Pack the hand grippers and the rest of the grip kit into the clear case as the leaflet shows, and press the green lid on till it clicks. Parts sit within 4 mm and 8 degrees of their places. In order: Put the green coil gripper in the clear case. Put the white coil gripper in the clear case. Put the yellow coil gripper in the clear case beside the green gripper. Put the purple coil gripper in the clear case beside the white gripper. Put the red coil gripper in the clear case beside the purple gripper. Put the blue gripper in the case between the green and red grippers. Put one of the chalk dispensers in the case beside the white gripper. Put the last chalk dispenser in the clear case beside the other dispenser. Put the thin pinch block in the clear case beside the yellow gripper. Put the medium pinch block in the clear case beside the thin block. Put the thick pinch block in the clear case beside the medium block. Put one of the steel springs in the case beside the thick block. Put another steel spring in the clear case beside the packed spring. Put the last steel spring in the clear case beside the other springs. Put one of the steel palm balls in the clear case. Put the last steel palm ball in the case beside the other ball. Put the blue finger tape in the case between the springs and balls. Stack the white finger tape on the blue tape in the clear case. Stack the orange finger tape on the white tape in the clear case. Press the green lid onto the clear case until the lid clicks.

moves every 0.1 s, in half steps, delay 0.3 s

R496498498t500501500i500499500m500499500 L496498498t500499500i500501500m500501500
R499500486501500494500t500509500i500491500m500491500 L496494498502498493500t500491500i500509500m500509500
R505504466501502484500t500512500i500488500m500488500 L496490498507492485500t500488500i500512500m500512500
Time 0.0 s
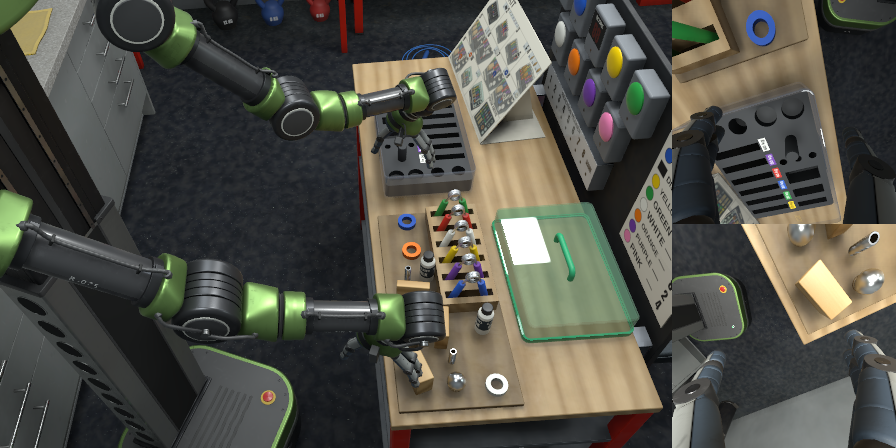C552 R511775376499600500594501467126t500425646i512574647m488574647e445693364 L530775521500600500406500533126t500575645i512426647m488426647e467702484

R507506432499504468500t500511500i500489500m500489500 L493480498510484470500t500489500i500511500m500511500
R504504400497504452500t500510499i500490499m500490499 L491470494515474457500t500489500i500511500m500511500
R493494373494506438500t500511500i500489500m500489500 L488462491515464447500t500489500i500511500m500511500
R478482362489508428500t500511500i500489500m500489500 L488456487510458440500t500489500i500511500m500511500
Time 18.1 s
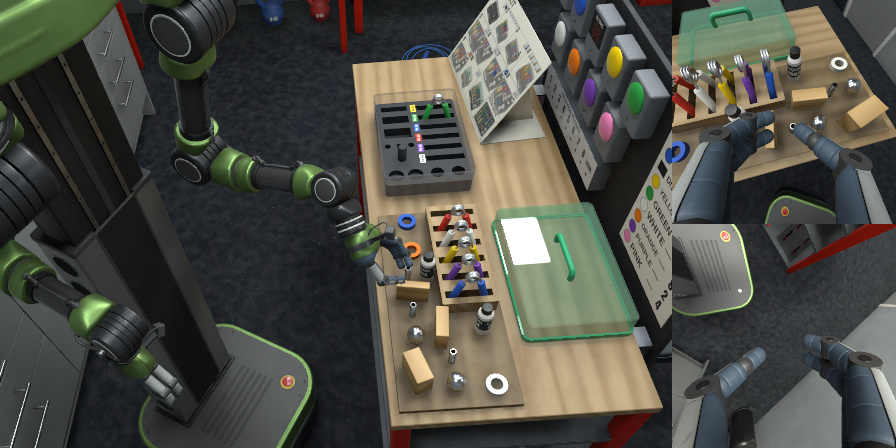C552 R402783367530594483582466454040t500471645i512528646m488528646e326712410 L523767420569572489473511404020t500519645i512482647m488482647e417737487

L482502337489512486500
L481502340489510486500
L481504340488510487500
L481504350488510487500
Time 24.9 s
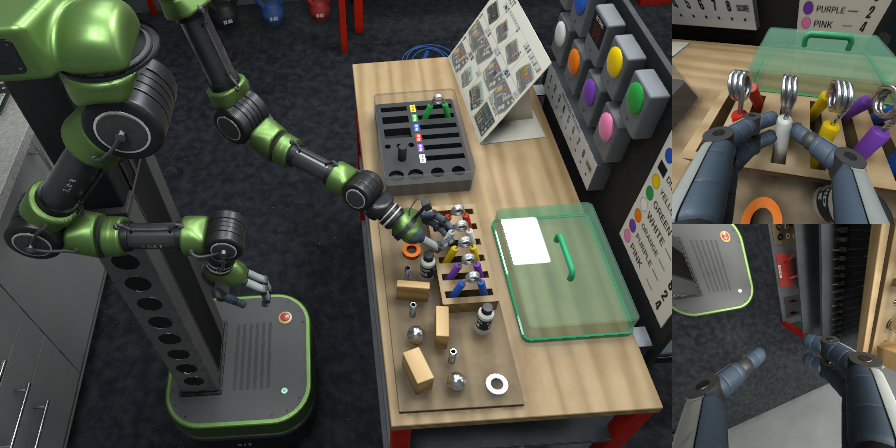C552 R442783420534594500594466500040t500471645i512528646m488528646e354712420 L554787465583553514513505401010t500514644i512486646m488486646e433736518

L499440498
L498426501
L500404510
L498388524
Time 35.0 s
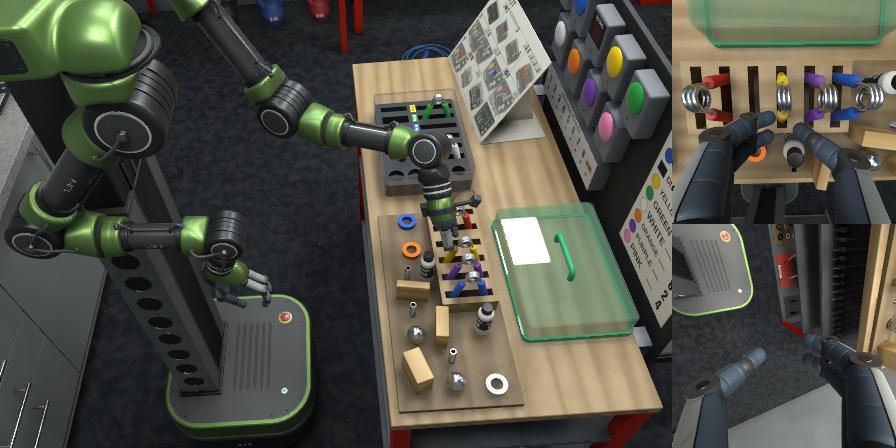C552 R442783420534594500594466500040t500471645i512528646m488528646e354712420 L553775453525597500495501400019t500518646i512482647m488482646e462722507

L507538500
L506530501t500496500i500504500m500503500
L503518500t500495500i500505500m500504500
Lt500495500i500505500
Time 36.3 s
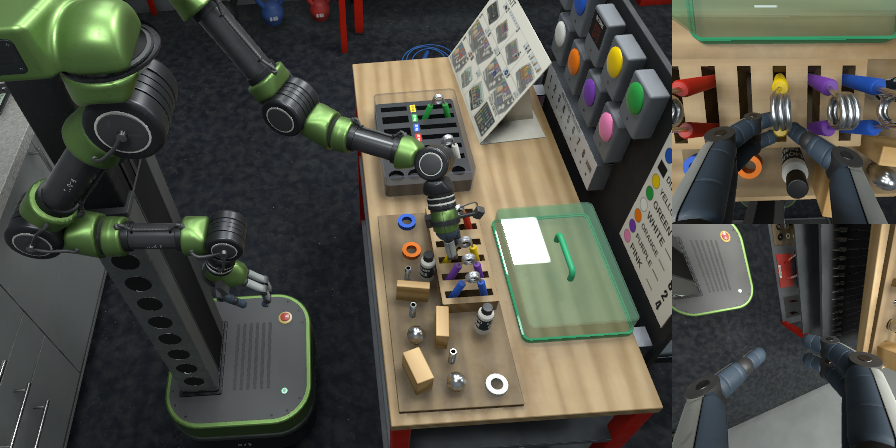C552 R442783420534594500594466500040t500471645i512528646m488528646e354712420 L556785452525597499495500400007t500511644i512487646m488486646e465720506

L497418502
L496398515498500497500
L496386535495500494500
L496392575494500492500
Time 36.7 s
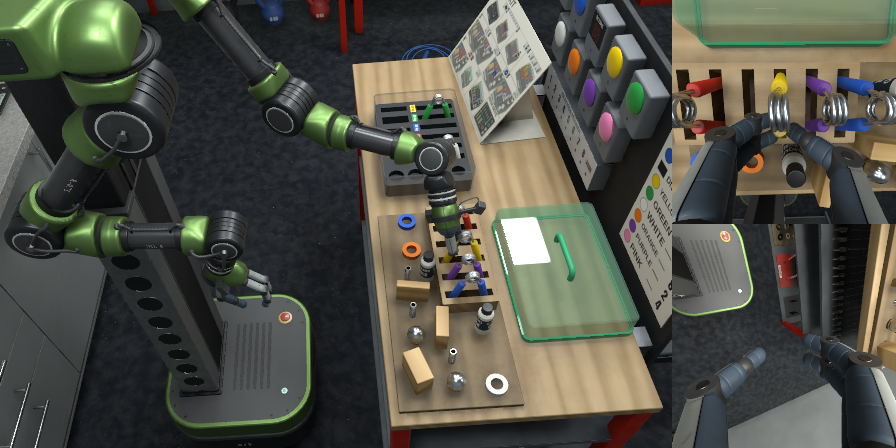C552 R442783420534594500594466500040t500471645i512528646m488528646e354712420 L556778452525597499495500400006t500511644i512487646m488487646e464720507

L495408611496500491500
L493434639497500492500
L492454655498500491500
L493472662500500493500
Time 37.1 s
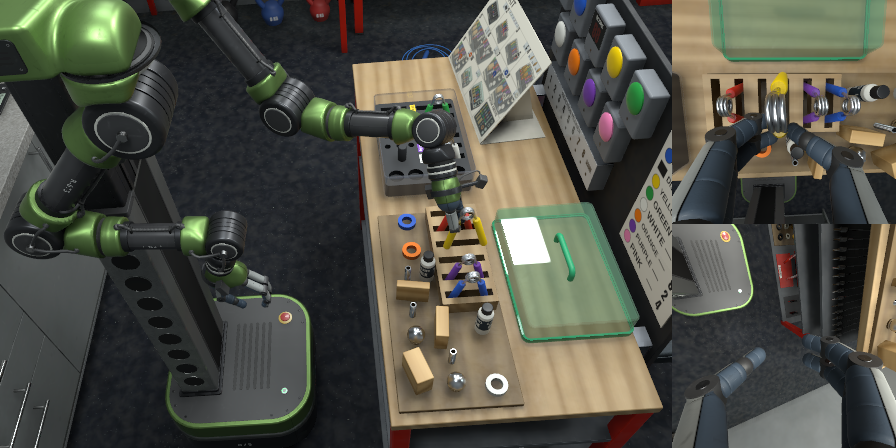C552 R442783420534594500594466500040t500471645i512528646m488528646e354712420 L556760459528596497495498400006t500510644i512487646m488487646e461724512

L491480663500500493500
L491486663501500494500
L491490663502500493500
L493494662
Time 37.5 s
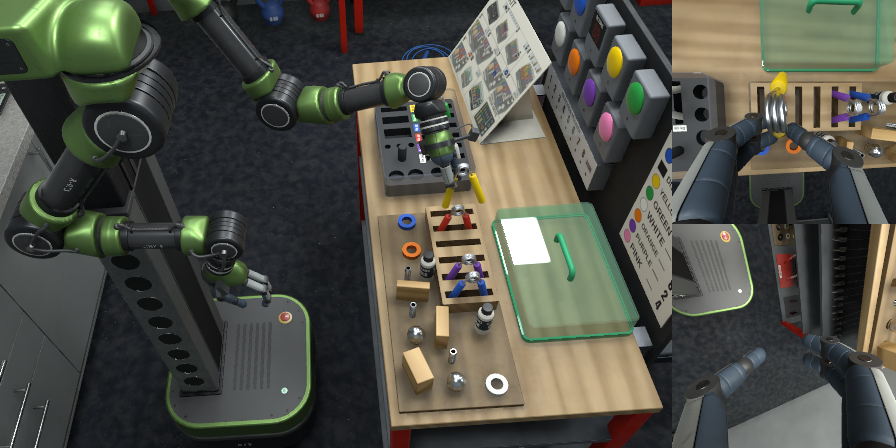C552 R442783420534594500594466500040t500471645i512528646m488528646e354712420 L555753485533594495495497400006t500510644i512487646m488487646e457728522

L493496662503500498500t500484492i500518492m500517493
L493498662
L493498662504500502500
L493500662
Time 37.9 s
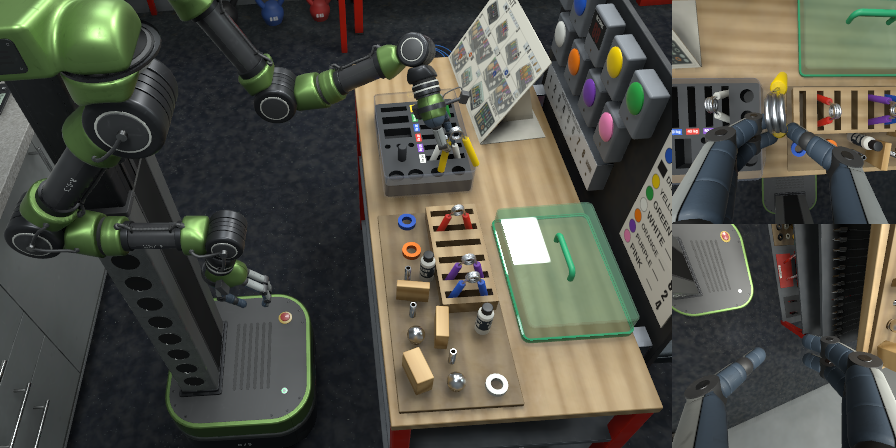C552 R442783420534594500594466500040t500471645i512528646m488528646e354712420 L554751512536593496495497400006t500510644i512487646m488487646e454729532

L493502662505498504500
L494504661504498505500
L493508659503500508500
L493514659502500509500
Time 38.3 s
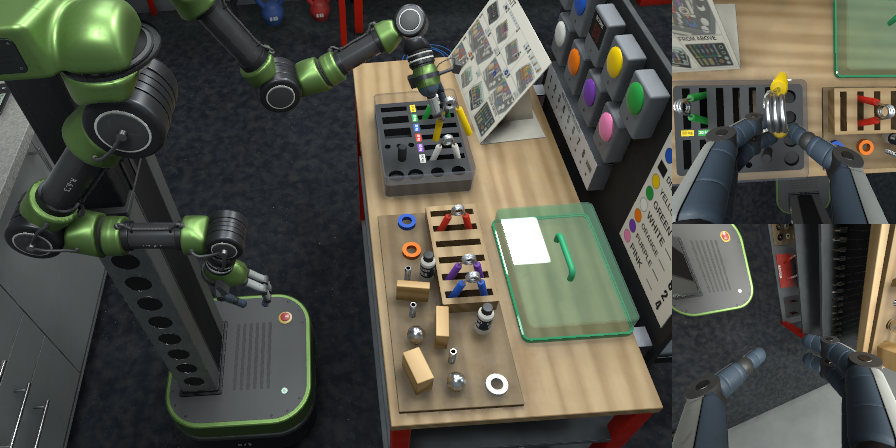C552 R442783420534594500594466500040t500471645i512528646m488528646e354712420 L553751539535594497495499400006t500510644i512488646m488487646e456728541

L492522658502500509500
L493538652499500508500
L493554639499500508500
L494572609499500508500
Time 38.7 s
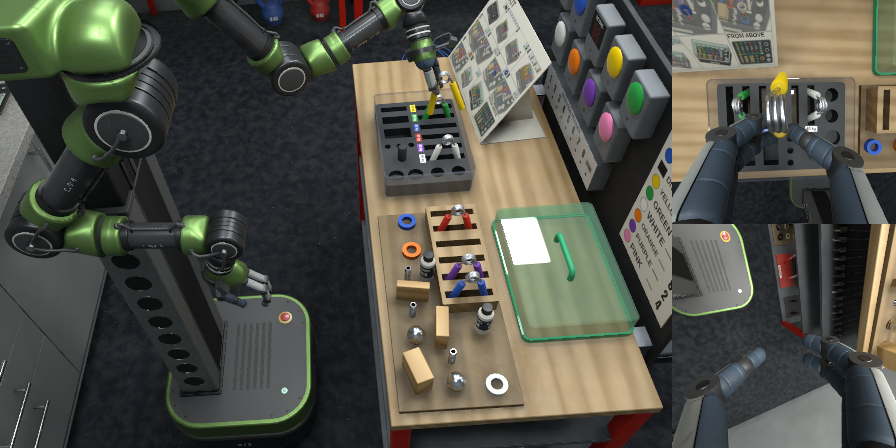C552 R442783420534594500594466500040t500471645i512528646m488528646e354712420 L553754567531595498495499400006t500510644i512488646m488487646e461723553

L495582574499498508500
L496574538
L496558515
L497532502
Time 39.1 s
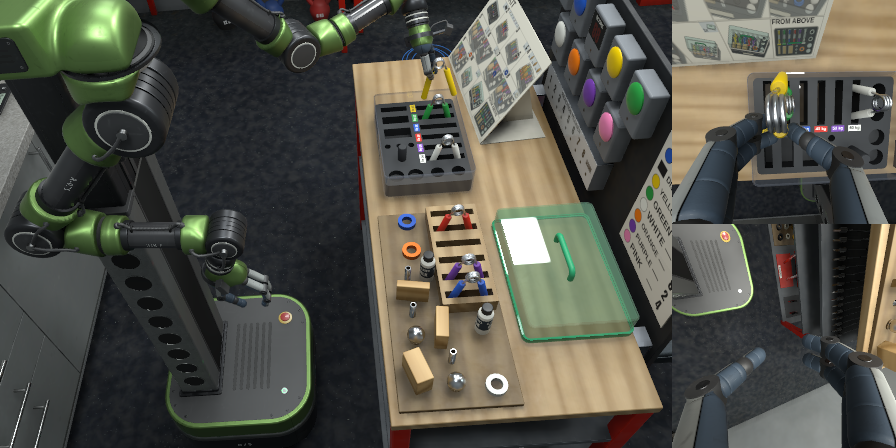C552 R442783420534594500594466500040t500471645i512528646m488528646e354712420 L552764589526596496495497400006t500510644i512488646m488487646e466715563

L497514500
hold
hold
Lt500484493
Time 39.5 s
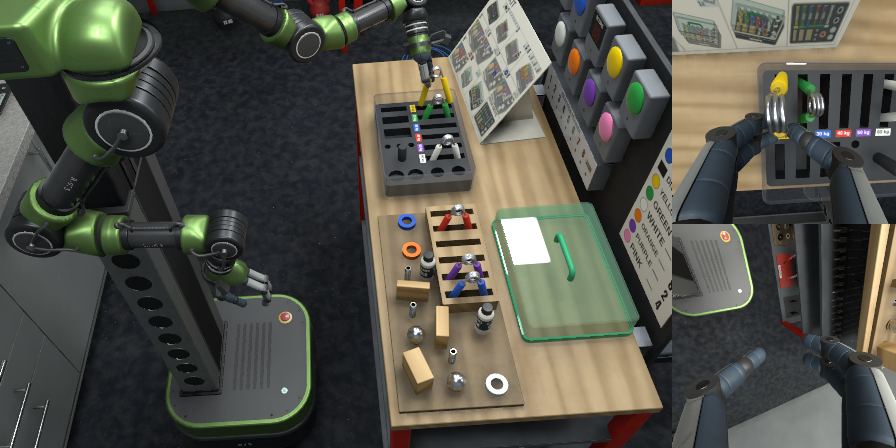C552 R442783420534594500594466500040t500471645i512528646m488528646e354712420 L552773592524597496496497400006t500510644i512488646m488487646e467714565

hold
hold
L498496497
L498496494
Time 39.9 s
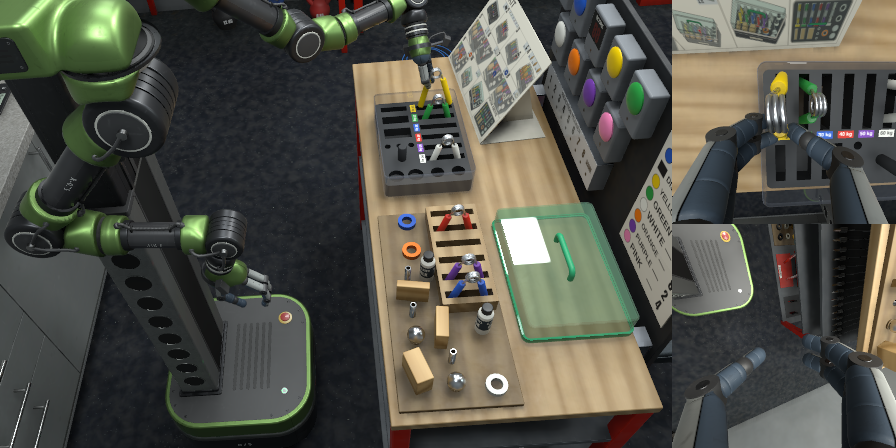C552 R442783420534594500594466500040t500471645i512528646m488528646e354712420 L552774593524597496496497400006t500511644i512488646m488487646e467714565

hold
L498496494
hold
hold
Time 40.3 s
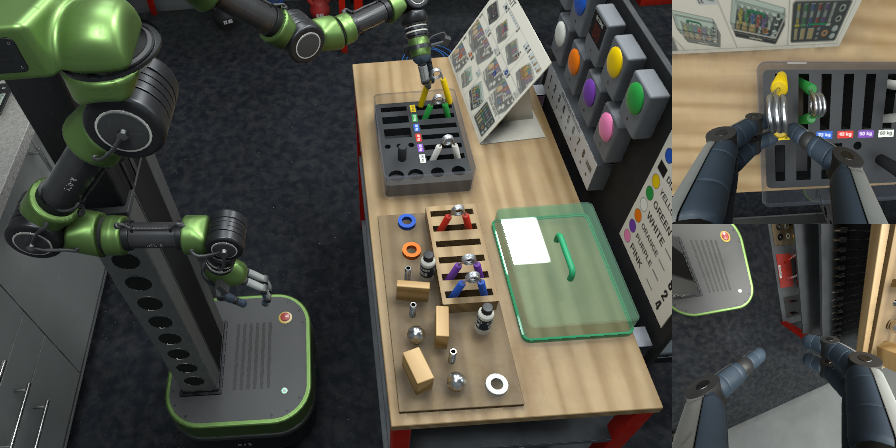C552 R442783420534594500594466500040t500471645i512528646m488528646e354712420 L552774592524597496496497400006t500511644i512488646m488487646e467714565

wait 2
L499496498504502502500
L499496498507504502500
L499496498511504504500
L498498497512504503500
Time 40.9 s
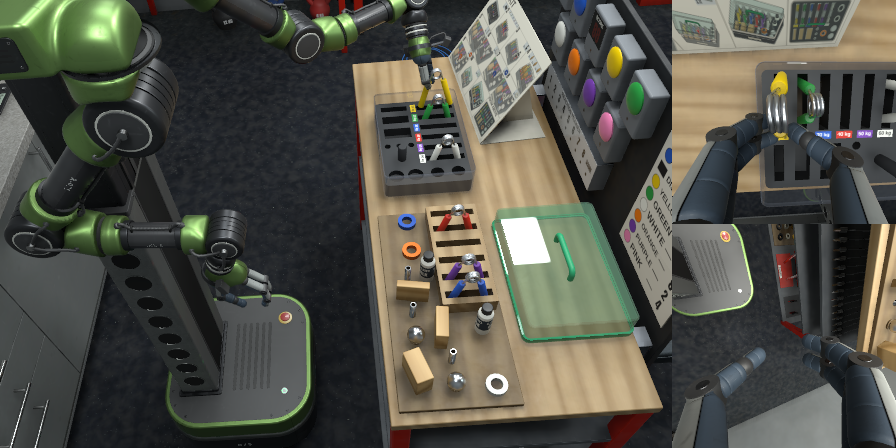C552 R442783420534594500594466500040t500471645i512528646m488528646e354712420 L552774592524597496496497400006t500511644i512488646m488487646e467714564

L498502497
L498508497
L498510497
L499512498
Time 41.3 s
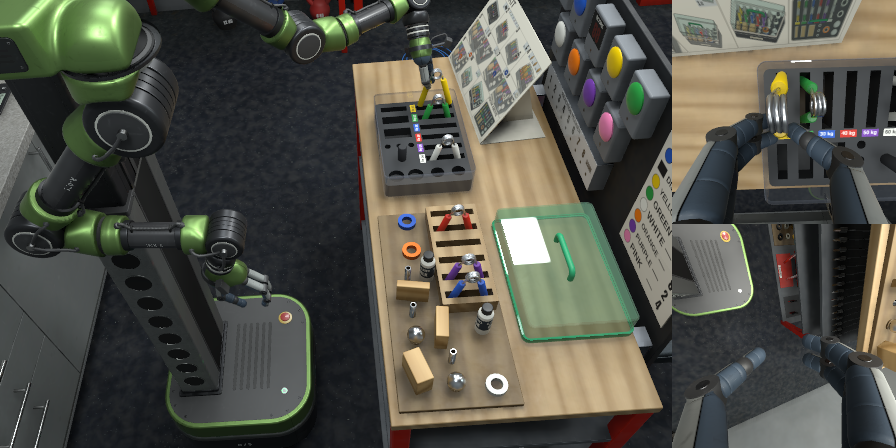C552 R442783420534594500594466500040t500471645i512528646m488528646e354712420 L552774592522598501494503400006t500511644i512488646m488487646e467714563

L499512498
L499512498
L496510498
L496510498
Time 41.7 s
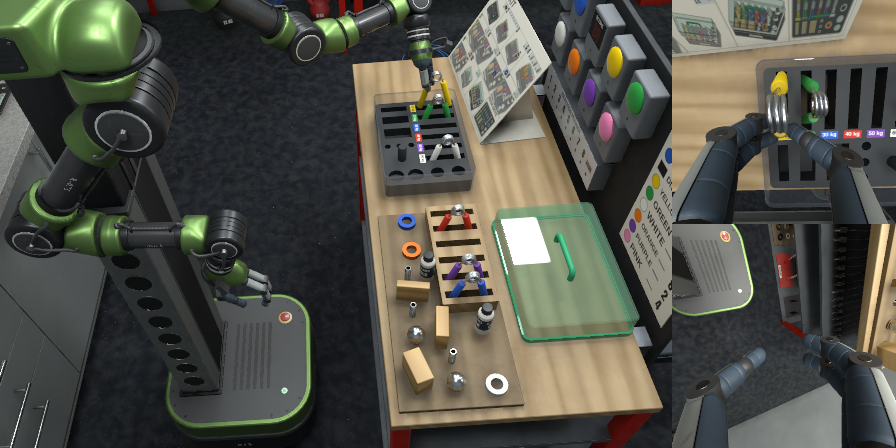C552 R442783420534594500594466500040t500471645i512528646m488528646e354712420 L552776592522598502493504400006t500511644i512488646m488487646e468714563

L497510500
L499512498
L499512498
L499512498
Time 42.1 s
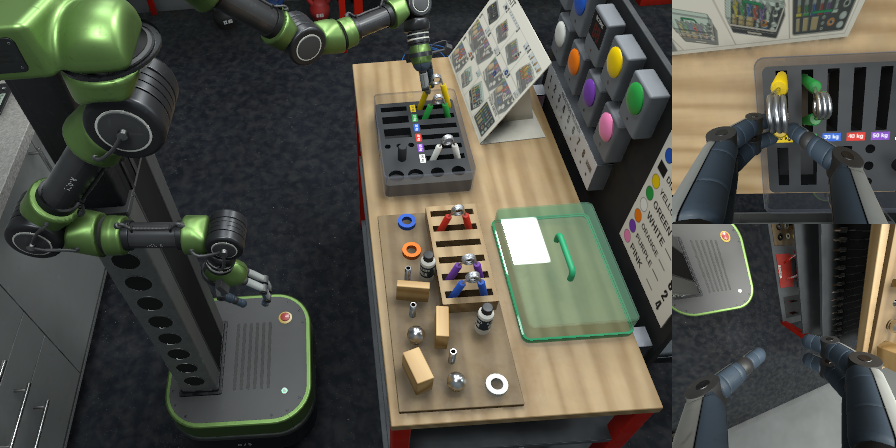C552 R442783420534594500594466500040t500471645i512528646m488528646e354712420 L552778592522598502493504400006t500511644i512488646m488487646e468714563

L499510498
L499510498
L497512500
L497512500
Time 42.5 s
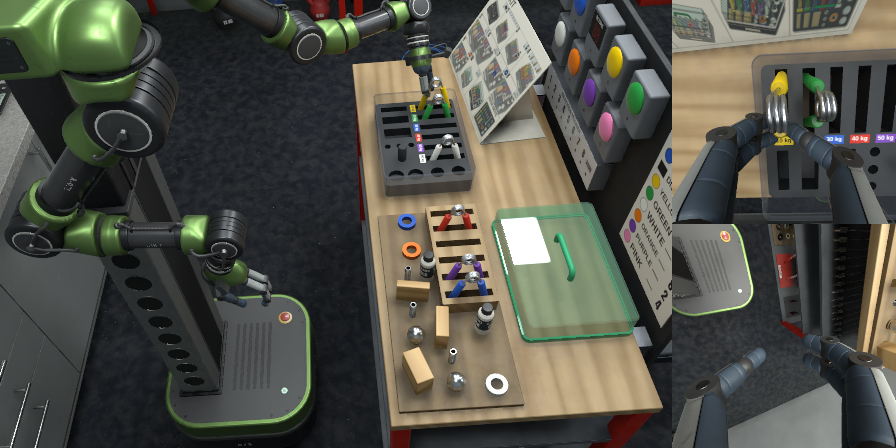C552 R442783420534594500594466500040t500471645i512528646m488528646e354712420 L552781592522598502493504400006t500511644i512488646m488487646e468714563

L496512498
L498510497
L499510498
L499510498
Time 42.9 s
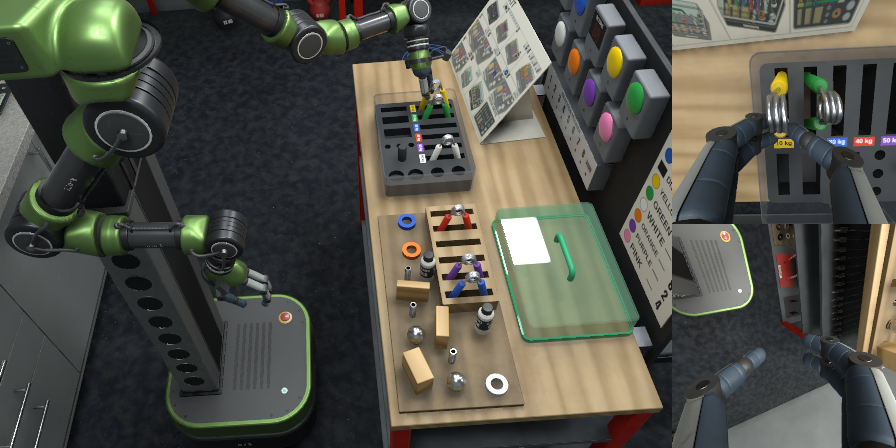C552 R442783420534594500594466500040t500471645i512528646m488528646e354712420 L552784592522598502493504400006t500511644i512488646m488487646e468713564

hold
Lt500485493m500517492
hold
hold
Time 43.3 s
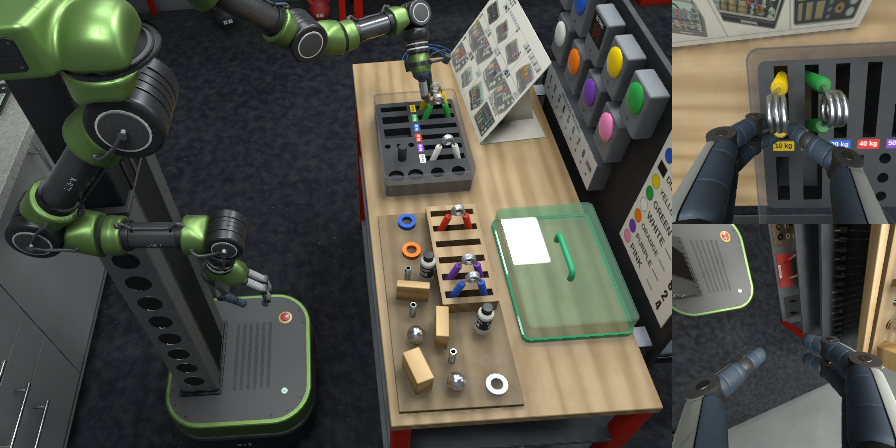C552 R442783420534594500594466500040t500471645i512528646m488528646e354712420 L552786592522598502493504400006t500511644i512488646m488487646e469713564

L498498497t500492497i500509496m500509496
Lt500499500i500500501m500500501
Lt500501500i500498500m500498500
Lt500502500i500498500m500497500
L497498500i500499499
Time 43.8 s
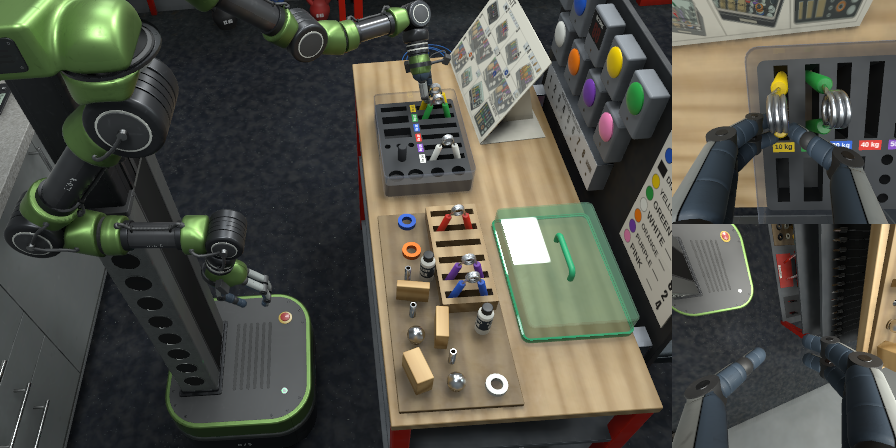C552 R442783420534594500594466500040t500471645i512528646m488528646e354712420 L552786592522598502493504400007t500512645i512487647m488487646e469713564

hold
Lt500500499
Lm500501500
L497488500i500500499
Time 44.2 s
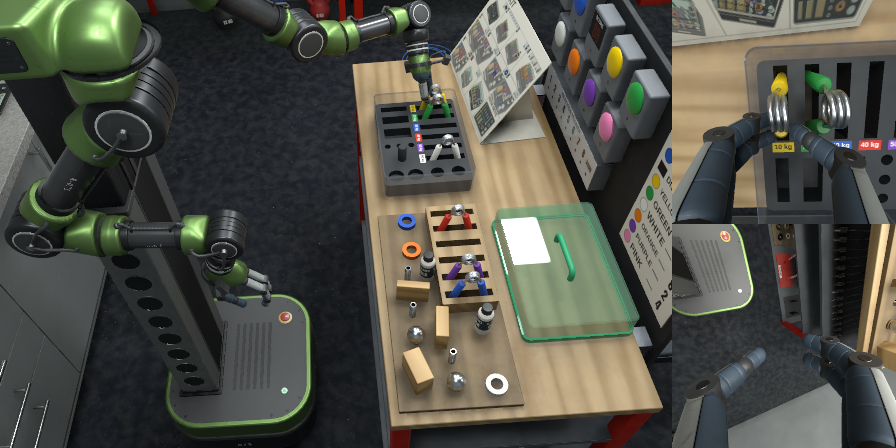C552 R442783420534594500594466500040t500471645i512528646m488528646e354712420 L552786592522598502493504400012t500514645i512485647m488484646e469713564

L493470500
L488448504
L486428508
L484424505t500501500
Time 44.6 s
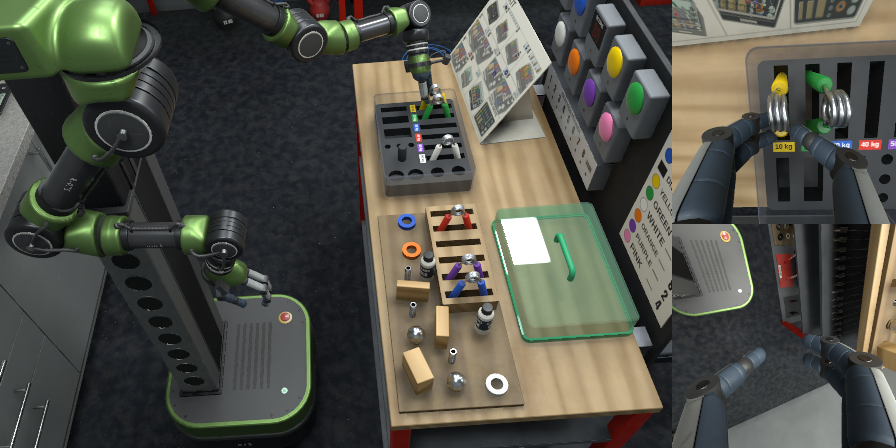C552 R442783420534594500594466500040t500471645i512528646m488528646e354712420 L552785592522598502493504400012t500514644i512484646m488485646e468713564

L484428499t500502501i500500501m500499501
L489444476499500498500t500506502i500496501m500496501
L493460443498502497500t500505501
L496478404497502492500t500504501
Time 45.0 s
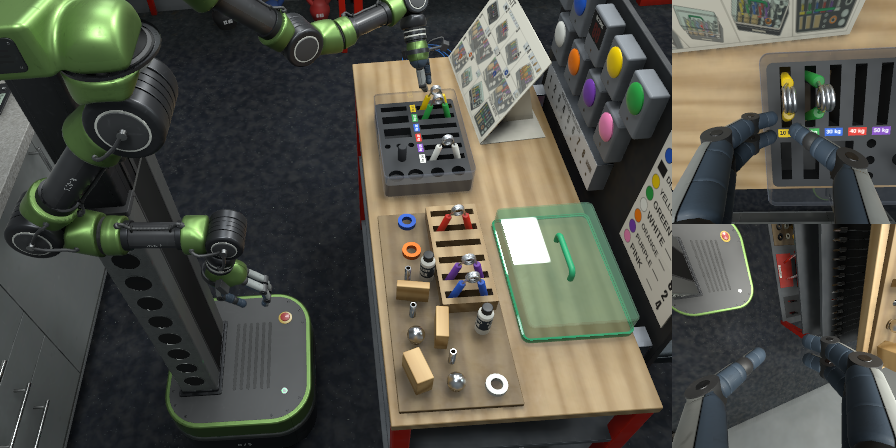C552 R442783420534594500594466500040t500471645i512528646m488528646e354712420 L549773593522597503493504400013t500515644i512485646m488485646e465716563

L495486372495504486500t500502500m500498500
L495492352493504483500
L495496345491506482500
L496498344492506479500
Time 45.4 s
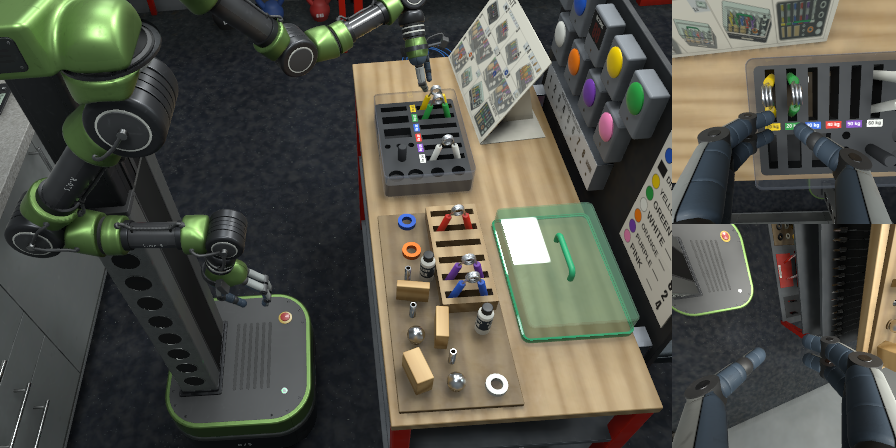C552 R442783420534594500594466500040t500471645i512528646m488528646e354712419 L549768580526597501492503400021t500520646i512481647m488481647e460722556

L495500345491506477500
L494502343489506476500
L494502343488508474500
L495502345490508473500
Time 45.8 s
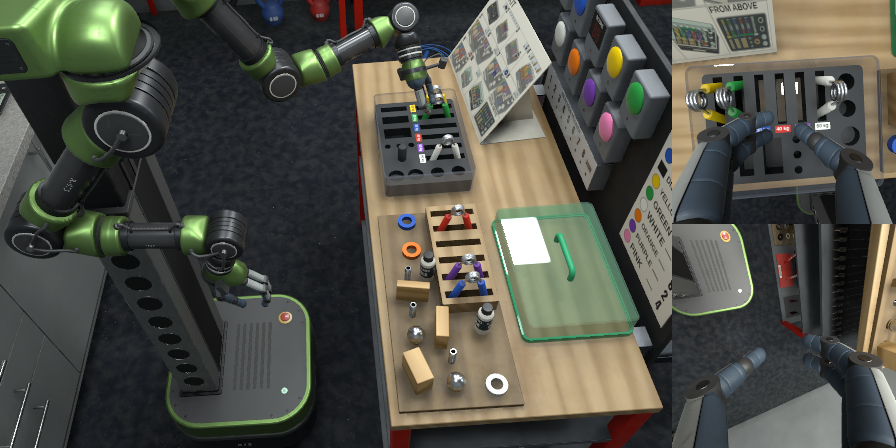C552 R442783420534594500594466500040t500471645i512528646m488528646e354712419 L549768554537593496489500401022t500520645i512481647m488481647e450730544

L495504345490508473500
L495504345490506473500
L495506345490506473500
L495506345490506470500
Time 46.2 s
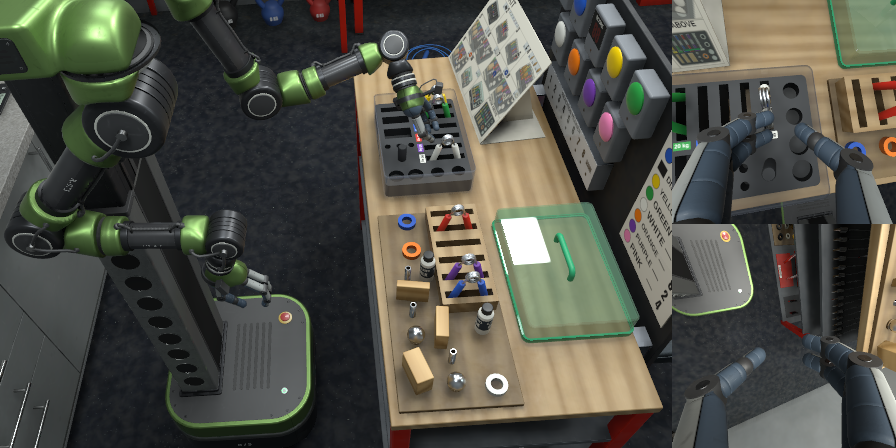C552 R442783420534594500594466500040t500471645i512528646m488528646e354712419 L549768528550586489485496401022t500520645i512481647m488481647e440735535

L495508345490508470500
L496508344491508472500
L498508345491506474500
L498510345491506474500
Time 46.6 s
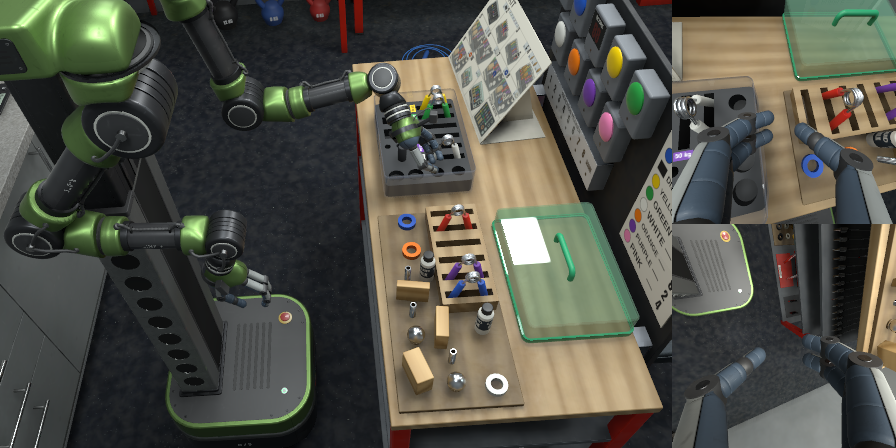C552 R442783420534594500594466500040t500471645i512528646m488528646e354712419 L548769501562576483481494402022t500520645i512481647m488481647e431737530

L496514346491506474500
L496518346492506476500
L497522348493504478500
L497530358495504479500
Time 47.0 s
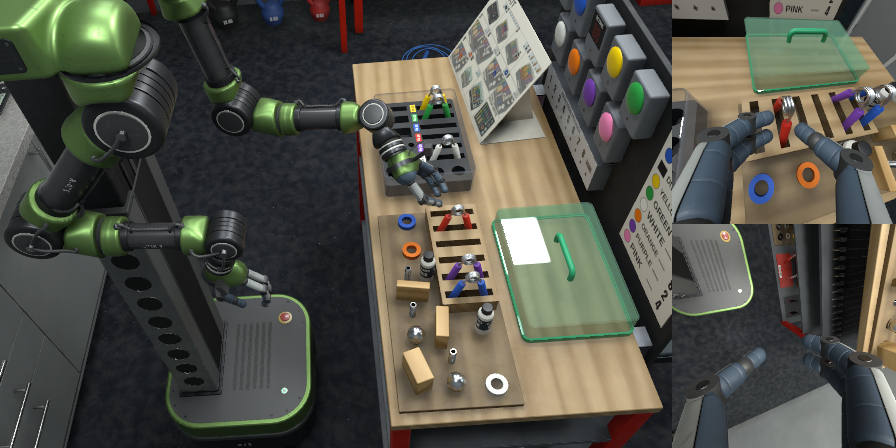C552 R442783420534594500594466500040t500471645i512528646m488528646e354712419 L548771475572566478477492403022t500520645i512481647m488481647e429737526

L497538378495504484500
L498544410496504488500
L500544446498502494500
L498536474
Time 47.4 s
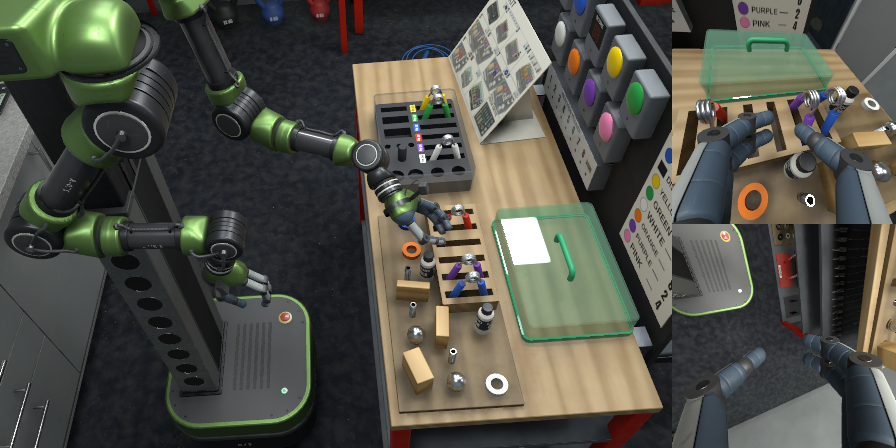C552 R442783420534594500594466500040t500471645i512528646m488528646e354712419 L548775451579556474474492404022t500520645i512481647m488481647e432736521

hold
hold
hold
hold
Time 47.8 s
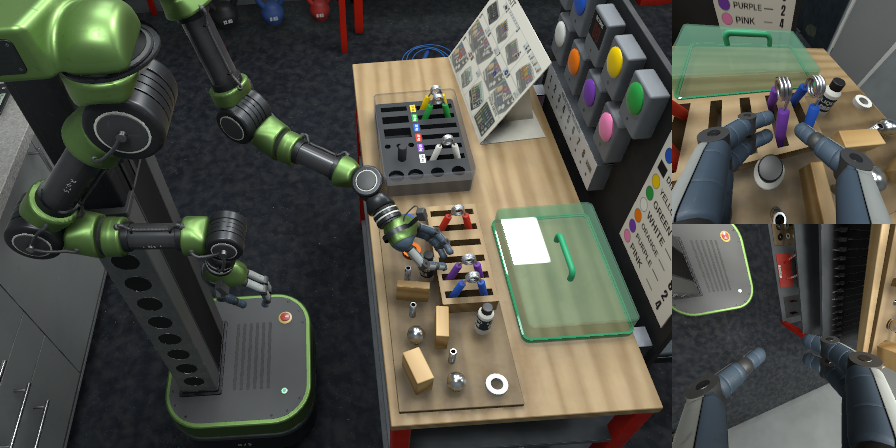C552 R442783420534594500594466500040t500471645i512528646m488528646e354712419 L548781443580553473473492404022t500520645i512481647m488481647e435735518

hold
hold
L500500503
L501500504
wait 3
